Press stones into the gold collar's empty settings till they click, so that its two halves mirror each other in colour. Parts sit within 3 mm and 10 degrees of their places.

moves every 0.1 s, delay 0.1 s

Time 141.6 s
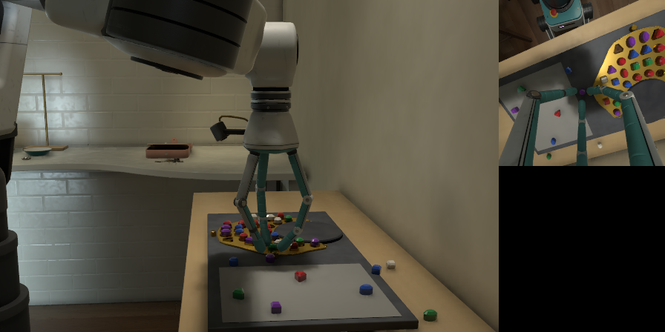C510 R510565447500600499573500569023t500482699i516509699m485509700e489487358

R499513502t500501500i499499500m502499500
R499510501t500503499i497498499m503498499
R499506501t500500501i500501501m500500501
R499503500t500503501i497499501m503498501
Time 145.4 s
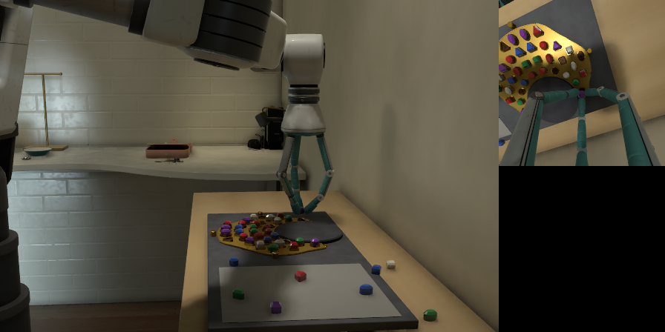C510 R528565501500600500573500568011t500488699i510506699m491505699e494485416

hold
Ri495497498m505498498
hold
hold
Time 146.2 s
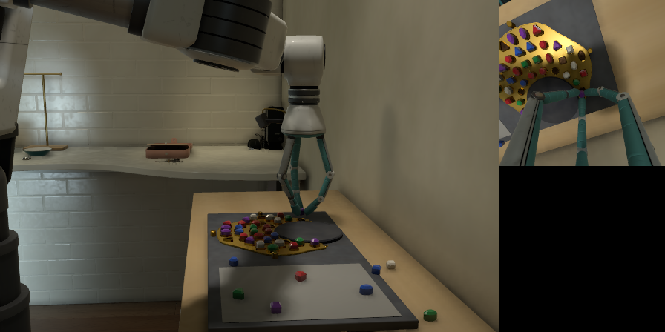C510 R528566501500600500573500568010t500488699i510506699m492505700e494486416

R499506500t500501499i498499499m502499499
Rt500499500i501500500m499500500
R499502500i501501500m499501500
R499500500t500498500i502501500m498501500
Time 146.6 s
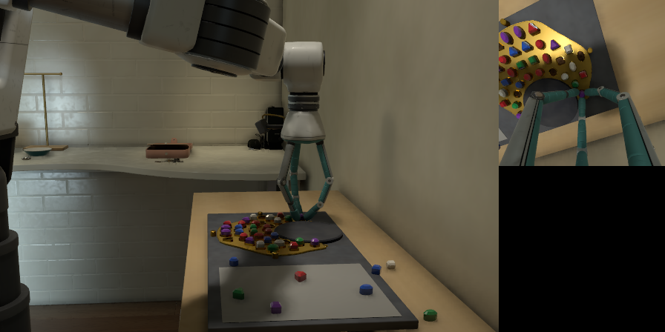C510 R528568502500600500573500568012t500487699i511507699m491506700e494487417

R499498500t500498500
R499495500
R499491500m498501500
R499487501m498501500
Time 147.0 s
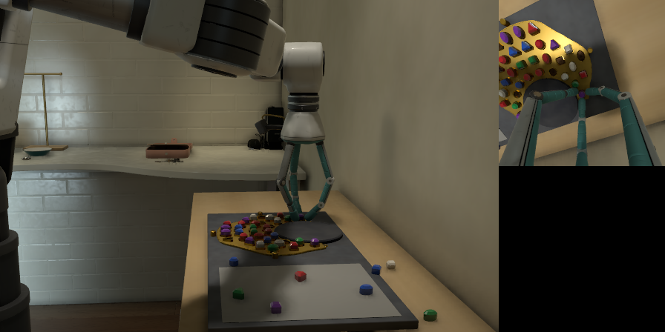C510 R528568501500600500573500568016t500485699i513508699m489507700e494487416

R500487502m498501500
R501489503t500503500i498499500m503498500
R501494504t500505500i496498500m505497500
R501498503t500505500i496498500
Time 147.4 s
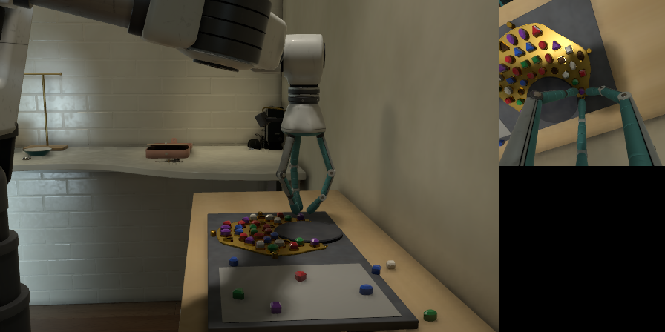C510 R528564502500600500573500568014t500487699i512507699m489507700e494485417

R500501502t500505500i496497500m505497500
R500502501t500505500i496497500m505497500
R499502501t500505500i496497500m505497500
R499503501t500505500i496498500
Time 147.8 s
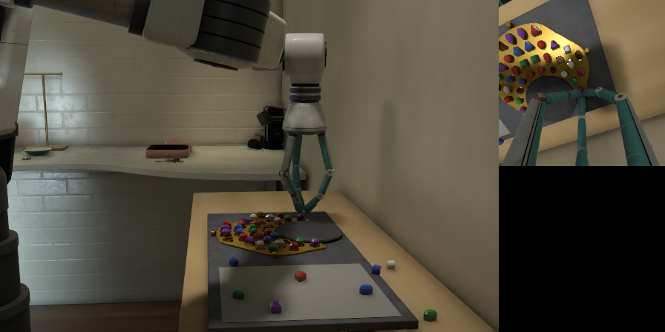C510 R529565502500600500573500568001t500493700i507504699m495503700e494485418

R498507500t500501500i499500500m502499499
R498511500t500506498i493496498m508495497
R498514499t500507497i491495496m510493495
R498516499i491494496m511493495
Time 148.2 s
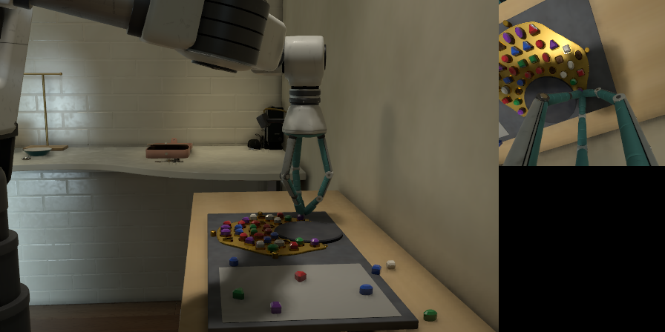C510 R529566502500600500573500568000t500497699i506504700m496504700e493486418

R499516500t500505499i491494496
R499514500i492494496m510492496
Ri491493496
hold
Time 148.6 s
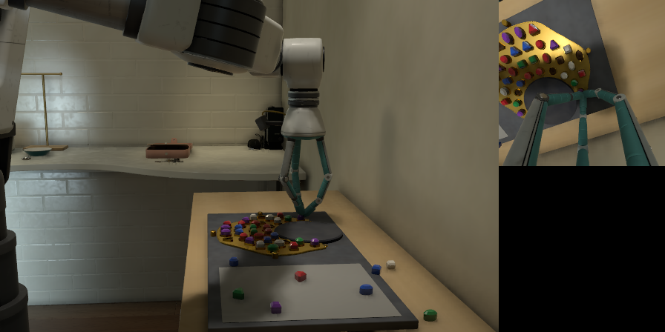C510 R528567502501600500573500568000t500499697i506505700m496506700e493487418

hold
R500501501
R500490499
R502484492500503500500t500498501i496496497m505494496e506490488
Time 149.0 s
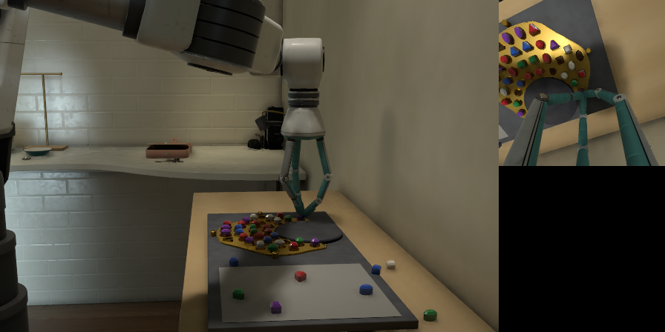C510 R528566502500600500573500568000t500498698i506505700m496505701e493487418

R504481481500507500500t500491501i504501499m495501498e508488478
R508483465500513499500t500486500i510505500m489505499
R513487451500518499500t500488501i510506501m489506501
R516491442500522499500m492504501
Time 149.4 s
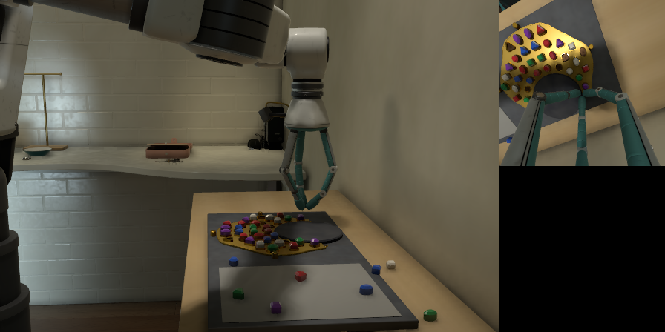C510 R531561495501600500579500561016t500485699i512507699m489507699e496484407

R517493440501523499500
R516496440500523499500
R516498440500523499500e498501449
R516500440500523499500e496500451
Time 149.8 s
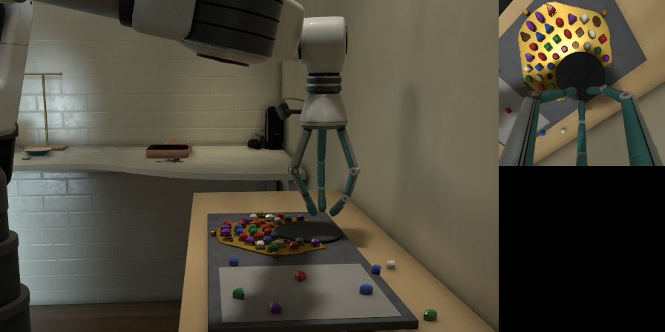C510 R537559475502600500593498538025t500482700i516509700m483509700e497485388

R517501440500523499500
R517503441500523499500
R516505442501523499500
R515507444501522499500
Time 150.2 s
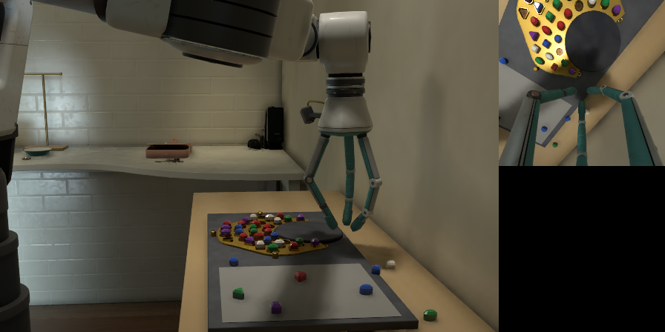C510 R543560454503600500599497512025t500482700i516509700m483509700e494485372

R514509448501520499500
R511510460500516499500e490503474
R508510472500511499500
R504506486
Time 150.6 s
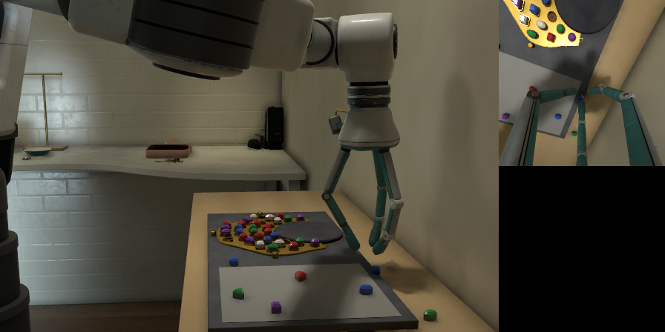C510 R548563437504600501599496489025t500482700i516509700m483509700e490487362

R501503494
hold
hold
hold
